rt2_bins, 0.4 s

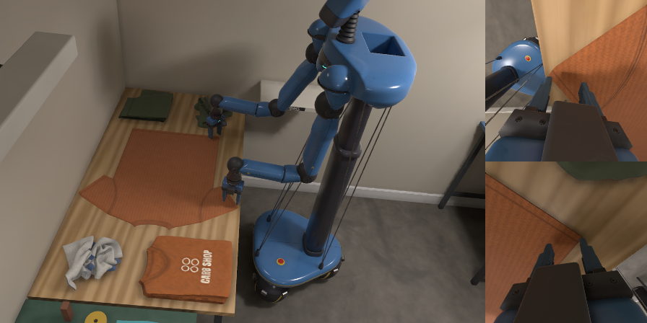R 536 -271 41, 0 0 -100, -71 -71 0, 52. L 416 222 42, 0 0 -100, 97 -23 0, 55. Base. Camera 461 1571 1479, -4 -75 -66, -99 -3 10

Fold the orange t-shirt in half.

0 128 128 127 129 127 127 114 128 128 127 128 128 129 106 128 128 128
